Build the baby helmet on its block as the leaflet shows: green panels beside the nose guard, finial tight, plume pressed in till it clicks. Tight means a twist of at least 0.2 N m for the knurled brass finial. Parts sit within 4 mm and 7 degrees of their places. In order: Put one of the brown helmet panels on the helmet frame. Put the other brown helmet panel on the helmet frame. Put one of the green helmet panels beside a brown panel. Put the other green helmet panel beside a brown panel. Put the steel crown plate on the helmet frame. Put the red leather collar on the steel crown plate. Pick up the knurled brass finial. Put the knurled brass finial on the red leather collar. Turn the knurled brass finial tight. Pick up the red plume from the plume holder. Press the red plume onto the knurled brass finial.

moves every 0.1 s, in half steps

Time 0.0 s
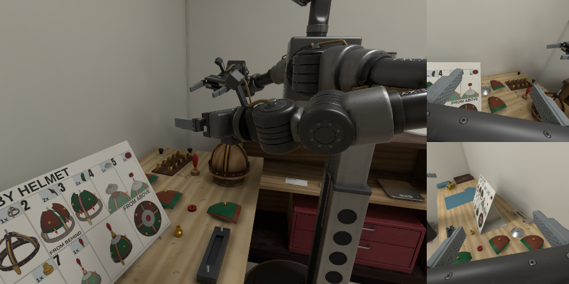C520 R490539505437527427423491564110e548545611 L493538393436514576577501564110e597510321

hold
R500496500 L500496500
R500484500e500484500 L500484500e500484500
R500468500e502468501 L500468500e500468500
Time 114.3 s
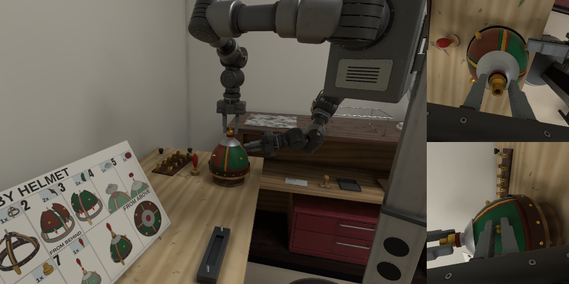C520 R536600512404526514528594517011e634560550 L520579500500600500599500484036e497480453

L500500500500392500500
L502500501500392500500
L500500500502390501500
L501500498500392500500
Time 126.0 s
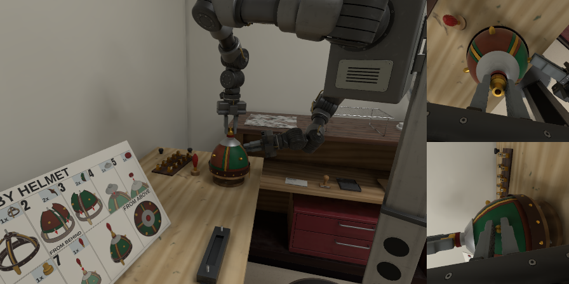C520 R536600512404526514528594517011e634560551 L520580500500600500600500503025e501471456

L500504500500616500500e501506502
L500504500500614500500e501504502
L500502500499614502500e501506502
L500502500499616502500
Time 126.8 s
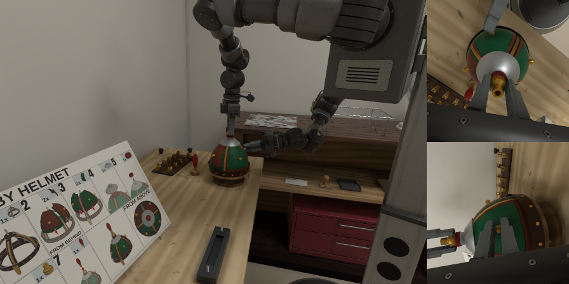C520 R536600512404526514528594517011e634560551 L520580500500600500510500400025e501470457

L500502500500506500500
hold
hold
R498500501500500500523 L501500498500502500520
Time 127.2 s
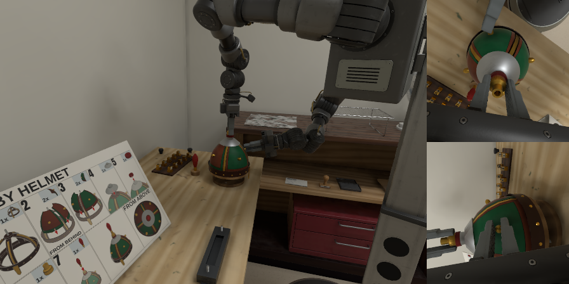C520 R537600512404526514528594517011e634560551 L520580500500600500508500400025e501470457

hold
hold
L498500499
hold
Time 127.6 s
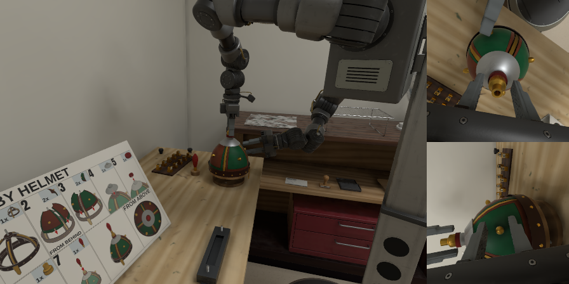C520 R536600512404526514528594517034e634560551 L520580500500600500507500400045e501470457

L500500500
R509498499 L500492500
R520494498 L500476500
R533490495 L500458500
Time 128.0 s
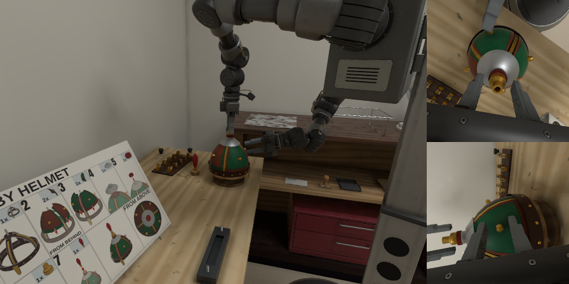C520 R539600512404526514528594517034e635560551 L519577500500600500507500400045e501469456

R544488493 L502446501
R540490493 L502452501
L502474501
L500494500
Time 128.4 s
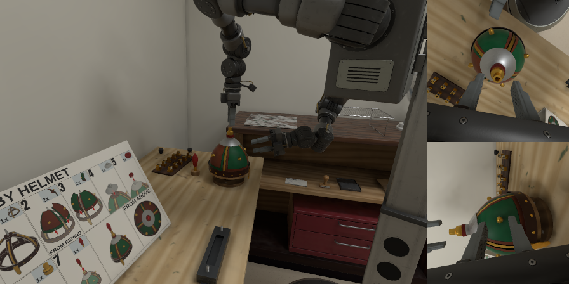C520 R545598511404526514528594517034e640561552 L520570500500600500507500400045e501462455

hold
hold
R506490502504500495500 L498482499501496496500
R511482505509500490500 L495464496504490495500
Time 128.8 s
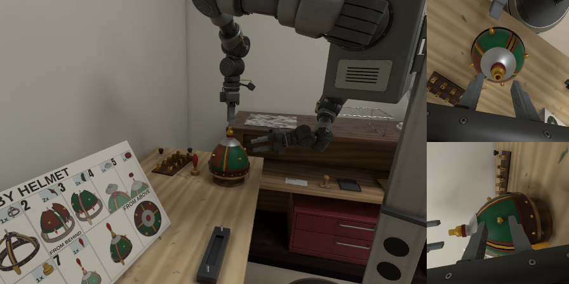C520 R545598511405527514529594518034e640561552 L519569500501600500508500400045e501462454

R511478512515500486500 L485460493507482490500
R509480517520498481500 L474468490508476486500
R507480525522496475500e491474531 L455482489510472482500
R508482534525494472500e488468538 L441498486512468481500
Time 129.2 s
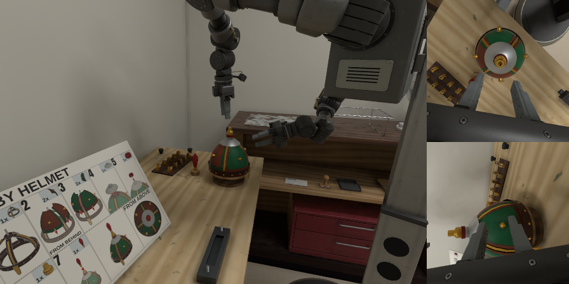C520 R547593516410539517543584532034e640558556 L513562498511599508526505404045e495459443

R511486541525494472500e492464541 L434516482512466481500
R512488543525492472500 L432528483512466481500
R513488548525492472500 L427542484512468481500
R513490552525490472500 L425554485513468479500
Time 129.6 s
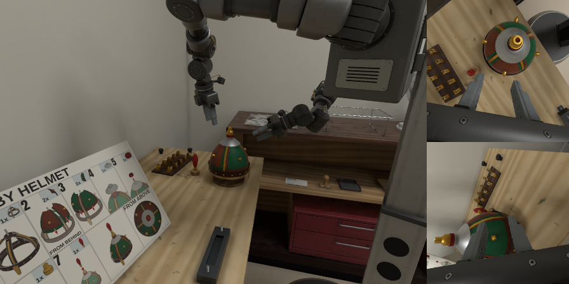C520 R550590525418553521556567549034e639550565 L499568495521596520549508413045e486468428

R513492554525488472500 L424564487515466479500
R512494556525486472500 L427572492514466481500
R513494554525486474500 L434582499512468481500
R514496557526486477500 L438588504512468481500
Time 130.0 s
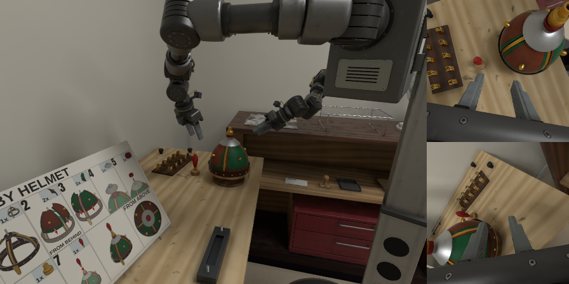C520 R552589535425562524561548563034e639536577 L486582493528590533567507426045e483484419

R519496556526484477500e516434545 L448592511512468483500
R519498554526482477500e516442536 L461590517513470485500
R520498552525482478500e513452527 L476586524511472485500
R520502544523484480500 L486578527510476486500
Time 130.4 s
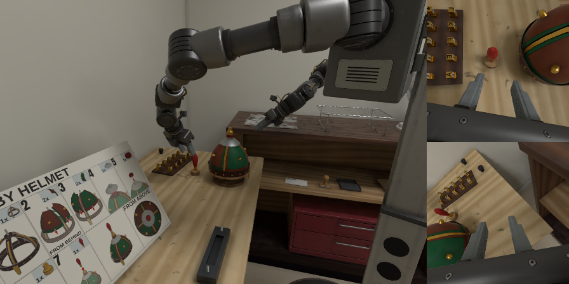C520 R555588546432568528558525577034e642525584 L477600496530584546581502442045e485503420

R520502537522486484500 L496566532509482490500
R518502529519486485500 L505556531506486494500
R517502520517488486500 L512544531503492497500
R517502513514490488500 L510534522
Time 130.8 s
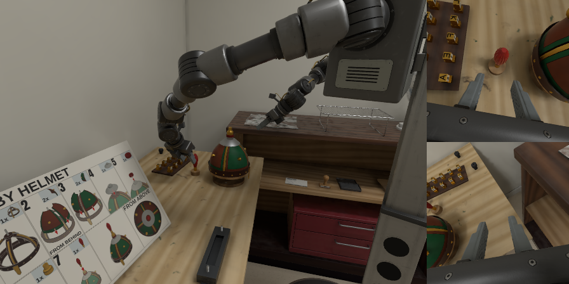C520 R559588553437571532551506586034e643520586 L477613502530580552587500451045e490516426

R516502509511492491500 L508520515
R515502505508494494500
hold
R504500499
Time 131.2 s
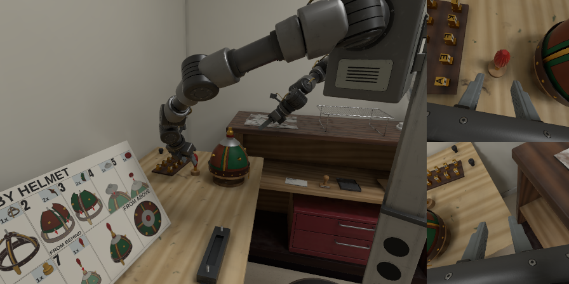C520 R561589554439572534548500588034e644519587 L477615504530580552587500451045e492518428

hold
hold
hold
R501500498 L505514510
L511530520
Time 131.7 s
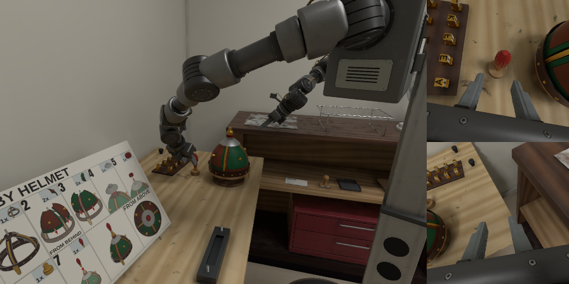C520 R561589554439572533548500588034e644519587 L478616505530580552587500451045e493519429

L517540526
L515536527500498500500
L513534525
L509528519
